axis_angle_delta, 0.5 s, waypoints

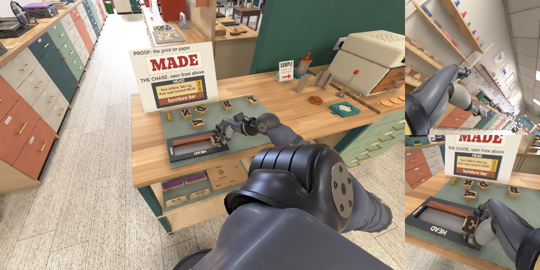R 346 -436 43, 33 47 -82, 83 -56 1, 30, tips 15 16 124, 15 76 125, 6 45 63, -10 43 55, -22 42 50. L 532 253 321, 90 -41 13, -35 -88 -33, 96, tips 15 12 123, 21 -106 124, 4 -106 125, -13 -107 122, -28 -104 102. Base. Head -49 47. Camera 102 -60 542, 45 -52 -73, -76 -65 0

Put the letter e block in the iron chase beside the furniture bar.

right position: -0.1 0.0 -0.3; rotation: -0.51 -0.86 0.00 1.6; gripper: 1.5; thumb: 0.1 1.4 -0.2; index: 0.1 -1.3 -0.2; middle: 0.0 0.0 0.0; ring: 0.0 -0.1 0.0; little: 0.1 -0.1 0.1
left position: 0.0 0.0 0.0
base: 0.0 0.0 0.0
head: 0.2 0.0
